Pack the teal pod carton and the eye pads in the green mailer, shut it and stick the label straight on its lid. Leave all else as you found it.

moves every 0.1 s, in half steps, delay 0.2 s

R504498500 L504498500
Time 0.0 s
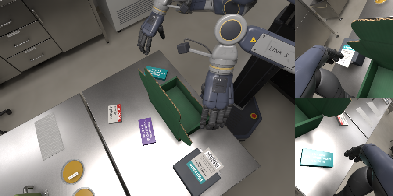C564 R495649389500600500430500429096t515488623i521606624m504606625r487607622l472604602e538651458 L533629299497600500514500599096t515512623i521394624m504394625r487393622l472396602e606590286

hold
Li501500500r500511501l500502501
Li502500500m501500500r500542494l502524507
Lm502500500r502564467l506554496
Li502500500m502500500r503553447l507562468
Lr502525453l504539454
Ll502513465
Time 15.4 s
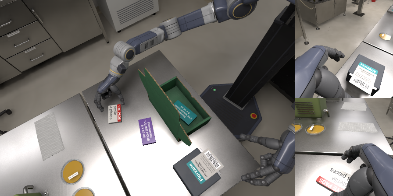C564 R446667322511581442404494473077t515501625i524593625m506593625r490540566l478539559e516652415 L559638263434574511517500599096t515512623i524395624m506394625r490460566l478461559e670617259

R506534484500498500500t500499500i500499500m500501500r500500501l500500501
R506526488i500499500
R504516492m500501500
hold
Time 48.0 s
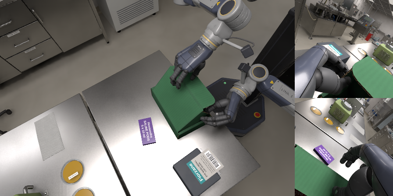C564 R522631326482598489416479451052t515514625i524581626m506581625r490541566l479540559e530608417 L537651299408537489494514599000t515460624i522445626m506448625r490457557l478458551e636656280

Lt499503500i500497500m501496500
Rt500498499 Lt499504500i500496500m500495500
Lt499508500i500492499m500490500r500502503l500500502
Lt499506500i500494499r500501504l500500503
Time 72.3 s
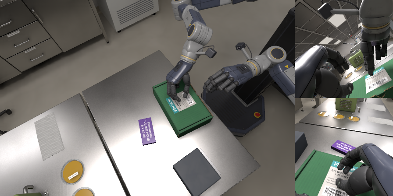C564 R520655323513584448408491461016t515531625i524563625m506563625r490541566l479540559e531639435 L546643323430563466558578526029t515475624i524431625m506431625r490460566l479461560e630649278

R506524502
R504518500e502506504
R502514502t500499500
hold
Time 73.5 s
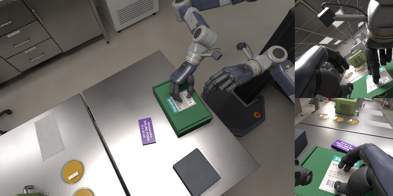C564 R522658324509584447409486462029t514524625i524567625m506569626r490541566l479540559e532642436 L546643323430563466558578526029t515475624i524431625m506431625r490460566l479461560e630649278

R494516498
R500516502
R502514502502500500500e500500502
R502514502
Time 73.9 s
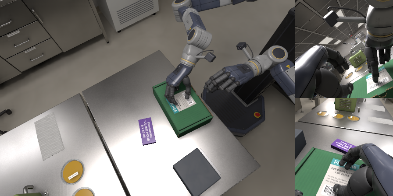C564 R519659322513584448408491462040t515519624i524574625m506574625r490541566l479540559e532642435 L546643323430563466558578526029t515475624i524431625m506431625r490460566l479461560e630649278

hold
hold
hold
hold
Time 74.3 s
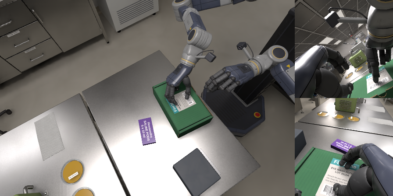C564 R519659322513584447408490461040t515519624i524574625m507575625r490541566l479540559e532641435 L546643323430563466558578526029t515475624i524431625m506431625r490460566l479461560e630648278

Rm499500501
hold
L500498500
Rt499500500
hold
Rm498499501 L500500500
hold
R502510500t498499500m498500501 L504498494t500502500i500499500m500498500
R502502502 L512492482
R500488508t499495500i500504500m498504501 L526484464t500507500i500493500m500493500
R500470518t500496500m499505501 L542474442e586482467
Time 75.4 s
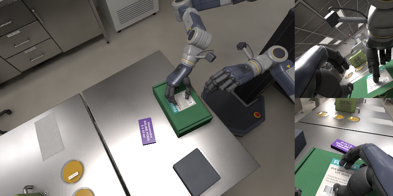C564 R519659322513584447408490461040t515519624i524574625m506574625r490540566l479540559e532641435 L546643323430563466558578526029t515475624i524431625m506431625r490460566l479461560e631648278

R500452530t501496500i500504500m500505500 L553468430t500507500i500493500m500493500e612472465
R498446546m501502499 L557466426t500508500i500493500m500492500e628470475
R497448560t501498500i500503500m501502499 L547472438e614474489
R491452574 L532480458t500506500i500495500m500495500e580482497
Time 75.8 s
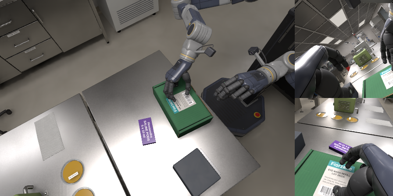C564 R518653325513585448408491462048t514515624i524578625m505579626r490540566l479540559e531638437 L554638311430563466558578526043t515482624i524424625m506424626r490460566l479461560e648645272

R489458584t500497500i500503500m501502500 L516488476e542490502
R487458588t500498500 Le516494500
R489458586t500497500i500502500m500502500
R491460580m500502500e521490560 L502500502
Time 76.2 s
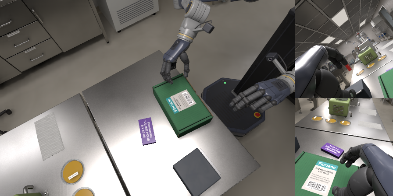C564 R517642341513585448408491462052t515513624i524581625m506581625r490541566l479540559e532635450 L561633300430563466558578526057t515489624i524418625m506417626r490460566l479461560e667641270

R495468566e518490548
R496478544e514494532
R498488524
hold
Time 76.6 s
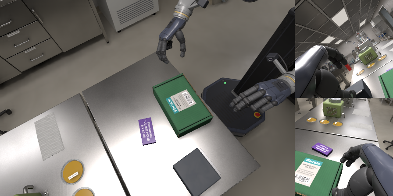C564 R514634358513584448408491462057t515511624i524582625m506583625r490541566l479540559e536633464 L561633300430563466558578526058t514490624i524417625m506417626r490460566l479461560e667640270

hold
hold
hold
hold
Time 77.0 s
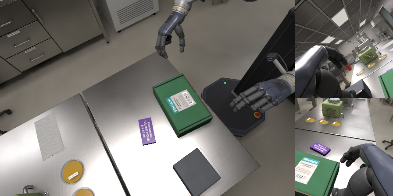C564 R514633361513585448408491461057t515511624i524583625m506583625r490541566l479540559e538633466 L561633300430563466558578526058t514490624i524417625m506417626r490460566l479461560e667640270

hold
hold
hold
hold
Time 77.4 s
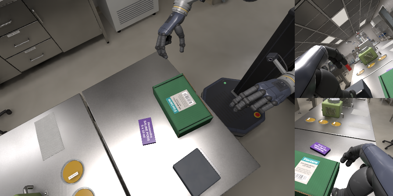C564 R514633361513585448408491462057t515511624i524583625m506583625r490541566l479540559e538633466 L561633300430563466558578526058t514490624i524417625m506417626r490460566l479461560e667640270

hold
hold
hold
hold
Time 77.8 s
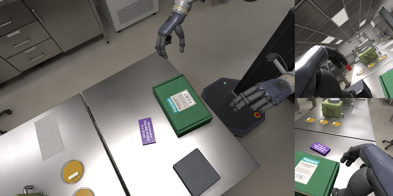C564 R514633361513585448408491462057t515511624i524583625m506583625r490541566l479540559e538633466 L561633300430563466558578526058t514490624i524417625m506417626r490460566l479461560e667640270

done
